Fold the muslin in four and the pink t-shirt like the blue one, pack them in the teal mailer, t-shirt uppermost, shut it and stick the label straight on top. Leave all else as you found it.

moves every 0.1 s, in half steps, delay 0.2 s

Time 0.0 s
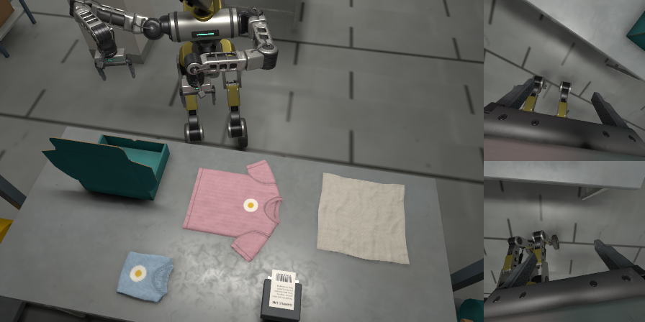C558 R373754511500600500401500487110e333713570 L458768487500600500401500487110e525724510

hold
B500500502
B500500509
B500500517
B500500526
R502500499 B500500535
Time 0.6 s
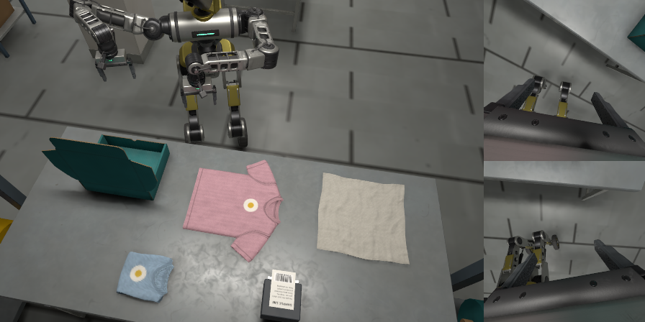C558 R374754510500600500401500485110e334713569 L459768487500600500401500485110e526724511

L502500499 B500500543
B500500550
B500500557
L501500502 B500500563
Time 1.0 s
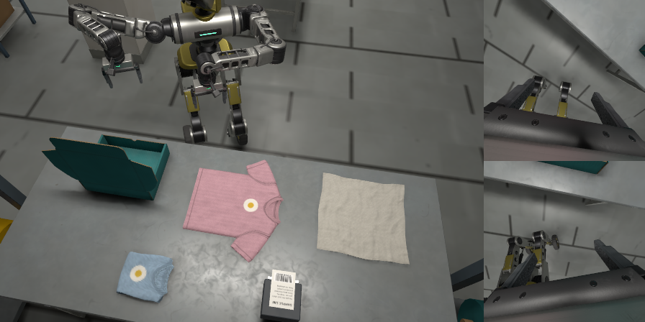C558 R386754499500600500404500472110e338713551 L473768488500600500404500472110e536724521

R502500499 B500500568
B500500572
B500500577
B500500580
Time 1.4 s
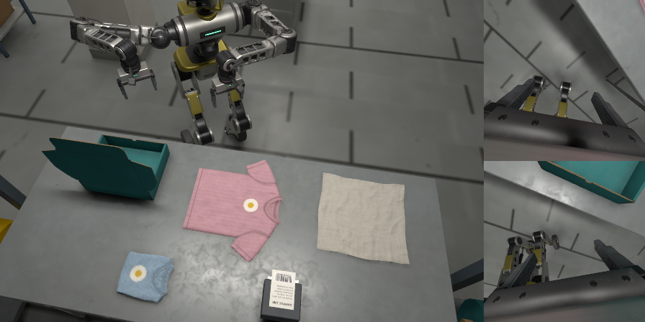C558 R402754488500600500410500456110e344713534 L490768492500600500410500456110e545724533

B500500581
B500500582
B500500583
B500500582
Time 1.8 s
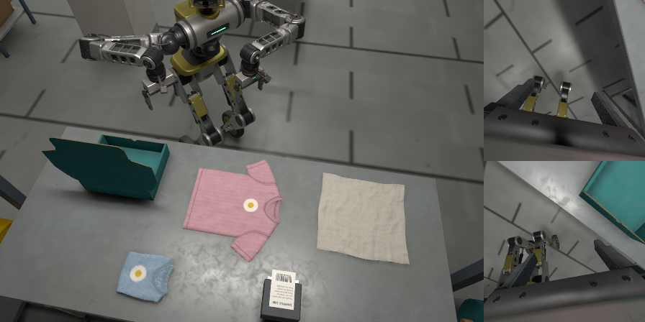C558 R428754478500600500423500436110e360714508 L512768503500600500424500436110e556724556

B500500580
B500500577
B500500573
B500500568
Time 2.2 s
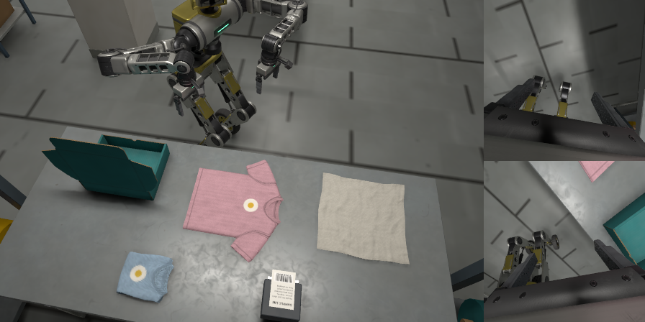C558 R459754474500600500444500417110e389714483 L533768521500600500444500417110e561724587

B500500563
B500500557
B500500551
B500500543
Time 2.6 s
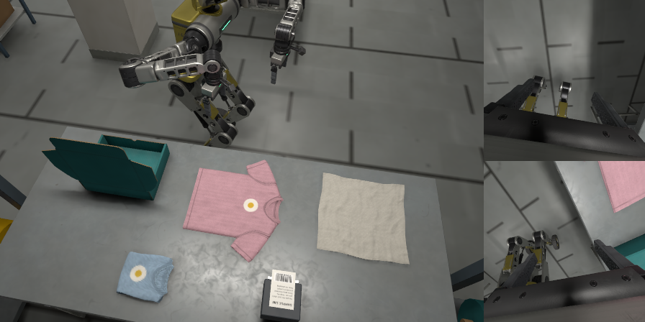C558 R481754476500600500461500408110e411714471 L545768537500600500461500408110e559724607

B500500535
R499500498 B500500527
L499500498 B500500519
B500500510
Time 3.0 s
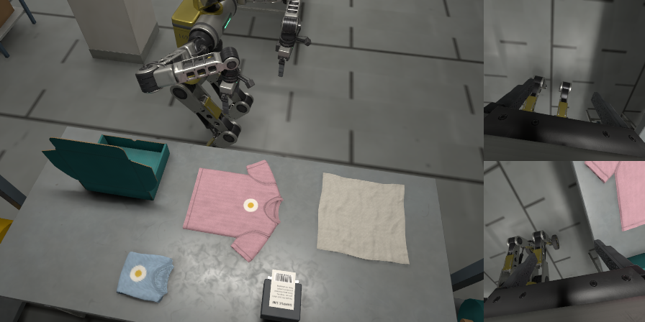C558 R493754479500600500471500404110e424714467 L550768547500600500471500404110e556724618

R497500499 B502500503
B507500500
B515500500
B523500500
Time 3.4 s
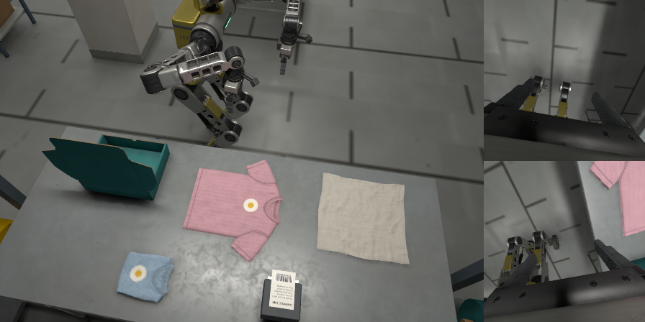C558 R495754480500600500473500404110e426713466 L551768548500600500473500404110e556724619

B531500500
B538500500
B544500500
B550500501
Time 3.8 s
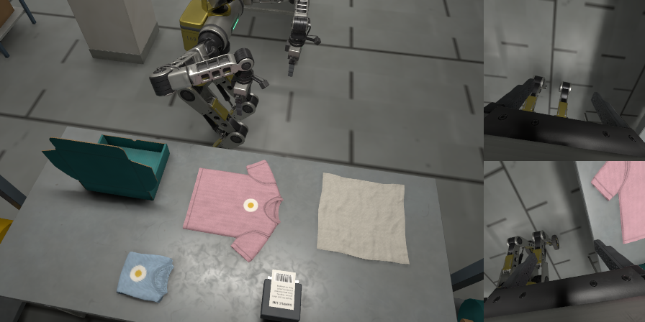C558 R508754476500600500473500404110e439713463 L564768544500600500473500404110e569724616

B556500501
B561500501
B564500500
B567500500
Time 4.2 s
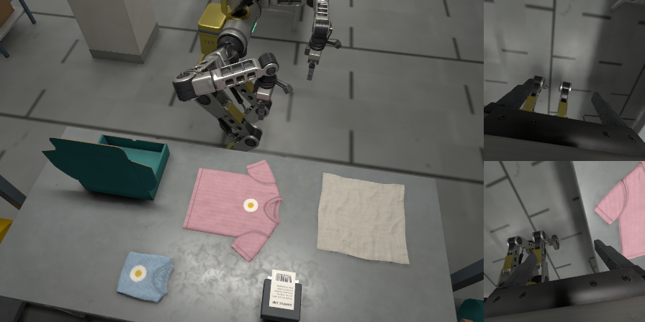C558 R531754470500600500473500404110e462713456 L587768538500600500473500404110e592724609

B570500500
B571500501
B571500501
B571500501
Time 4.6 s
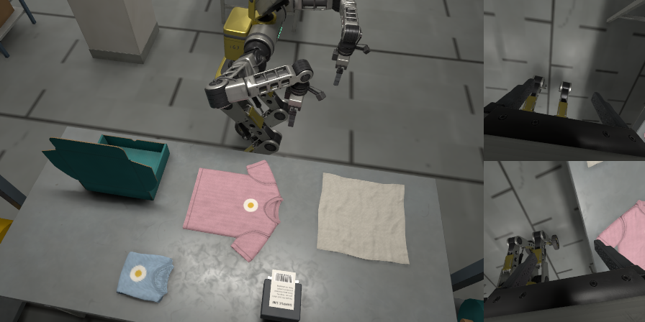C558 R560754462500600500473500404110e491713448 L616768530500600500473500404110e621724601

B570500500
B568500500
B565500500
B561500501
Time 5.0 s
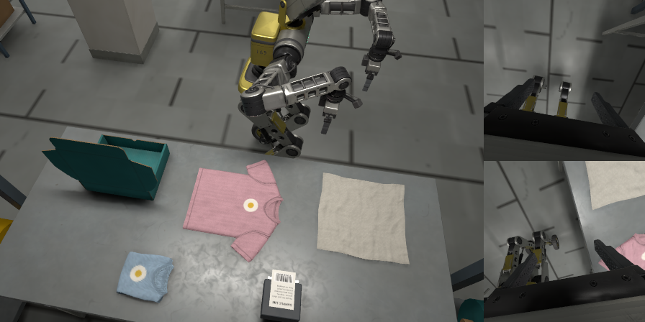C558 R586754455500600500473500404110e513713442 L642768523500600500474500404110e643724595

B556500501
B550500500
B544500500
B538500500
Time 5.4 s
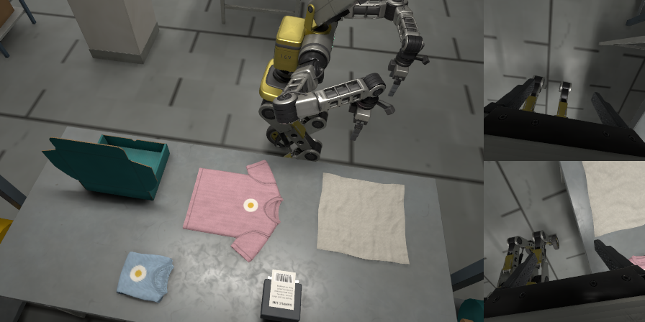C558 R611754448500600500474500404110e539713435 L667768516500600500474500403110e669724588

B531500501
B524500500
B516500500
B508500500
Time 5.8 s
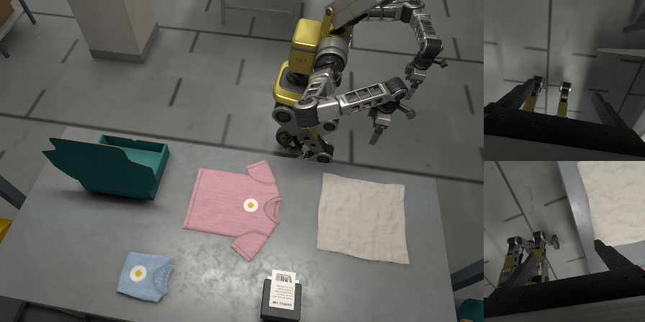C558 R627754444500600500474500404110e556713430 L682768512500600500474500403110e685724584

B503500498
B502500493
B505500486
B509500478
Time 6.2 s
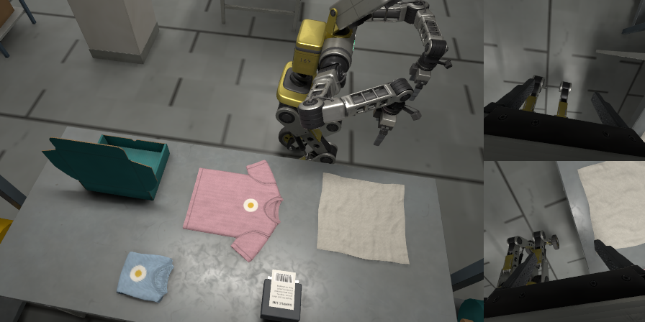C558 R629754443500600500473500404110e559713429 L684768511500600500473500404110e690724582

L501500497 B513500470
B516500463
B518499457
B520499451
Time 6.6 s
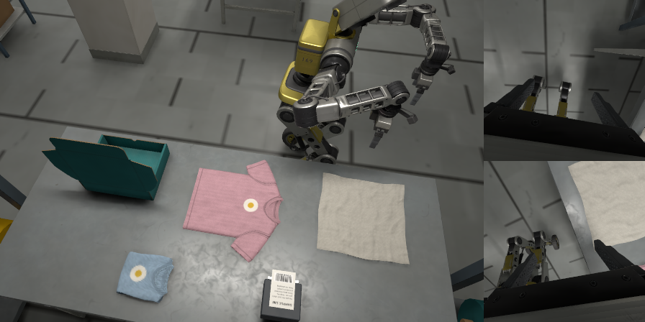C558 R624754438500600500465500406110e554713431 L685768501500600500465500406110e697724572

R497500499 B522499445
B524499439
B527498435
B529498430
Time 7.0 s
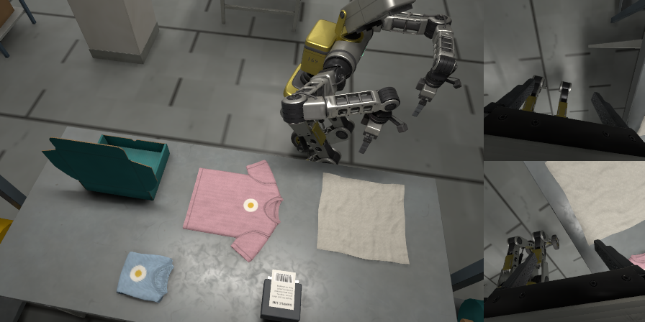C558 R614754431500600500450500413110e543713436 L685768484500600500450500413110e708724551

L499502498 B530498426
B531498423
B532498420
B533497418
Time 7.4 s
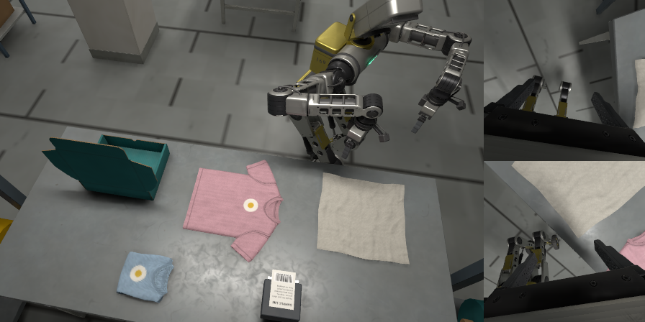C558 R599754425500600500432500426110e531713445 L680768460500600500432500426110e717724521

B534497417
B534497416
B534498416
R498500501 B534498416
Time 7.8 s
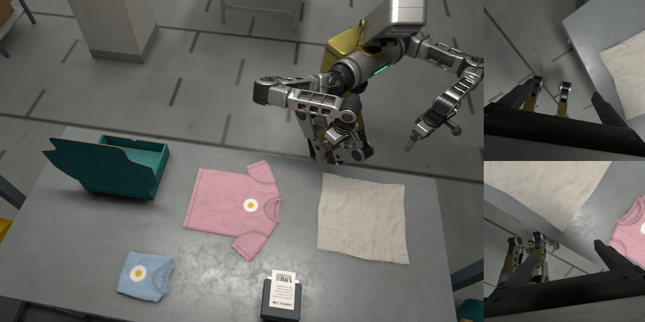C558 R583754421500600500418500443110e523713454 L670768438500600500418500443110e719724494

B533497417
B532497419
B531498422
B530498425
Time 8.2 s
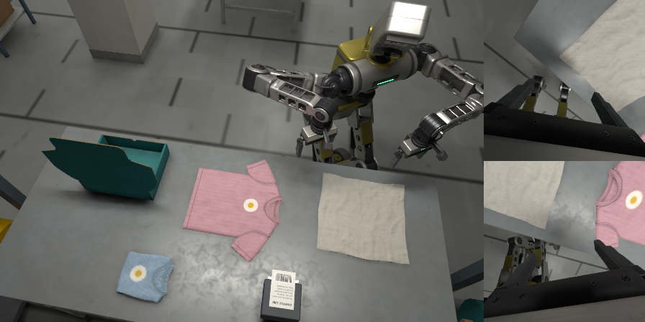C558 R562754422500600500405500468110e512713473 L650768414500600500405500468110e712724450

B529498429
B528498433
B525499438
B523499444
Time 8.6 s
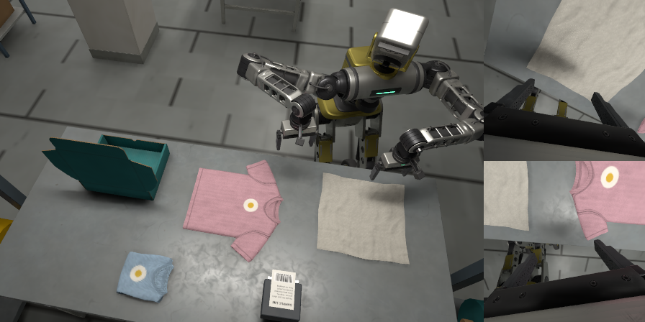C558 R547754427500600500401500490110e509713487 L630768400500600500401500489110e699724421

R500500500 B520499449
B518499455
B516499462
L503498501 B513500469
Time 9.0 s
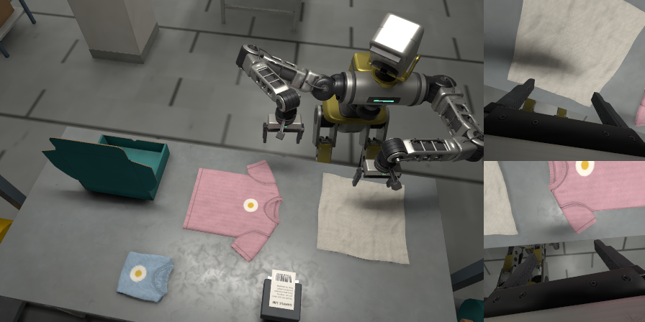C558 R536754432500600500400500505110e509713497 L615768393500600500400500505110e686724403

R502500499 B510500475
B507500482
R502500499 L502500499 B504500490
hold
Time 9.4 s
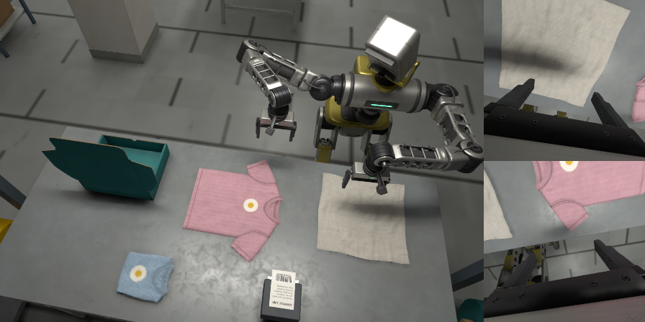C558 R532754435500600500401500513110e509713502 L607768390500600500401500513110e678724395

hold
hold
hold
hold
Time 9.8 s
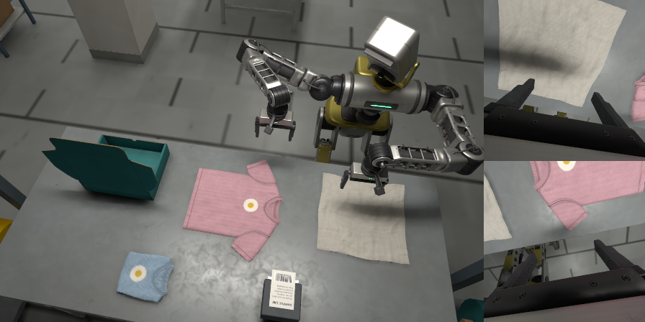C558 R532754435500600500401500514110e509713502 L607768390500600500401500513110e678724394

R500494500 L500494500
R500482500e500482500 L500482500e500482500
R500468500e500464500 L500466500e500466500
R500454500e500456500 L500454500e500456500
R500450500e499458498 L500450500e498454501
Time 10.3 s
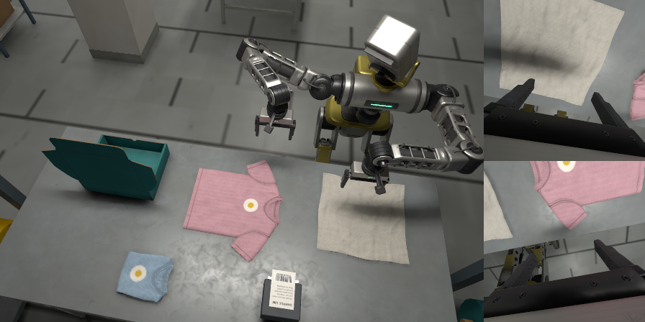C558 R532750435500600500401500514110e509710502 L607764390500600500401500513110e678720394

R500452500e499458498 L500452500e498454501
R500454500e500456500 L500454500e500456500
R500458500e500456500 L500458500e500458500
R500458500e500456500 L500458500e500456500
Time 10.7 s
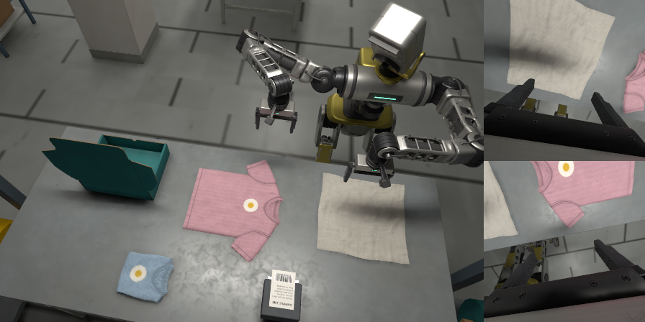C558 R532740435500600500401500514110e509700502 L607753390500600500401500513110e678710394

R500458500e500458500 L500460500e500456500
R500456500e500458500 L500458500e500458500
R500458500e500458500 L500458500e500458500
R500462500e500458500 L500462500e500460500
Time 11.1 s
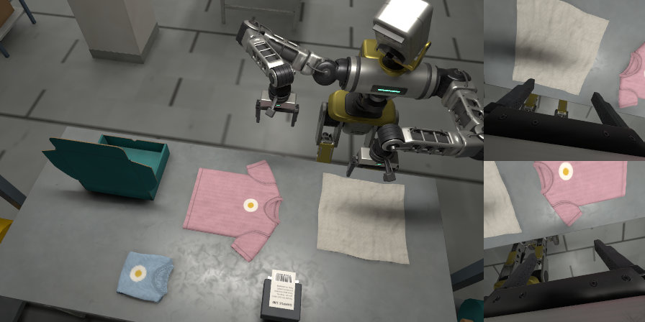C558 R532732435500600500401500514110e509693502 L607745390500600500401500514110e678703394

R500472500e499460503 L500472500e502466499
L500486500e502482499
hold
R500500500
